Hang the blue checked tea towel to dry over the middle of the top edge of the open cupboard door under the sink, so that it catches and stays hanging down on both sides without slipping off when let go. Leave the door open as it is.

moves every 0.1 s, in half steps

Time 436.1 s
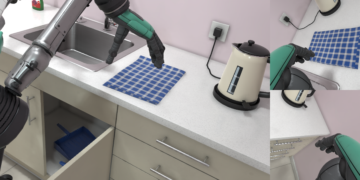C530 R510577416500600500597500524096t515488623i521606624m504606625r487607622l472604602e452577348 L472578510501600500403501477096t515512623i521394624m504394625r487393622l472396602e395574553

hold
R500504512500496500500t500503501i500498501m500499500r500498500l500499501
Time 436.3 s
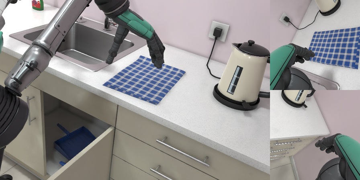C530 R510577416500600500597500524096t515488623i521606624m504606625r487607622l472604602e452577348 L472578510501600500403501477096t515512623i521394624m504394625r487393622l472396602e395574553

R502514529500492500500t500509502i500496501m500497500r500496500l500497502
R504526553500486500500t500504501i500496501m500495500r500495500 L500500500
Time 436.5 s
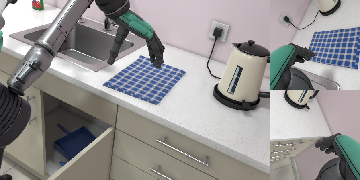C530 R511579419500600500596500528095t515493625i521602625m504604625r488604622l472602603e453577349 L472578510501600500403501477096t515512623i521394624m504394625r487393622l472396602e395574553

R507536574501478497500t500509502i500495501m500495500r500493500l500495503
R506542590501474497500t500520503i500489503m500492501r500495500
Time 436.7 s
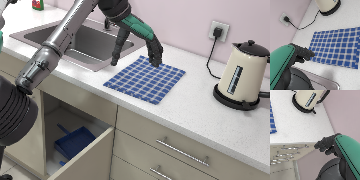C530 R512583427501600500593499536088t515497625i521600626m504601625r488599622l472600605e455578352 L472578510501600500403501477096t515512623i521394624m504394625r487393622l472396602e395574553

R508546596501472497500t500502500i500496500m500496500
R508546596501472497500t500497498i500498499m500495500r500495500l500497501
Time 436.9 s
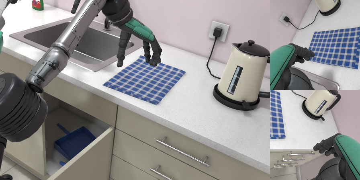C530 R512587437501600500590499545077t515504626i521594627m504597626r488598622l472598606e458579356 L472578510501600500403501477096t515512623i521394624m504394625r487393622l472396602e395574553

R508546596501472497500t500492497m500496499
R509548595502472499500t500499499i500497498m500495500r500495500
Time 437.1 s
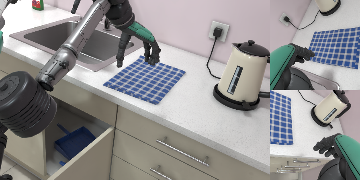C530 R513592447502600500585498553080t515499624i521595626m504594625r488594622l472596606e461581361 L472578510501600500403501477096t515512623i521394624m504394625r487393622l472396602e395574553

R509548595504474498500t500504500i500499499m500495500r500495500l500496502e524512551
R508550594504474498500t500505500i500496500m500495500r500495500l501494503
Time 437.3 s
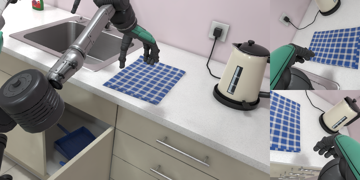C530 R514597456502600502579498561076t515501625i521593626m504591625r488591622l472594607e464582367 L472578510501600500403501477096t515512623i521394624m504394625r487393622l472396602e395574553

R506554590503474496500t500504500i500496500m500495500r500495500
R507562583501476497500t500504500i500496500m500496500
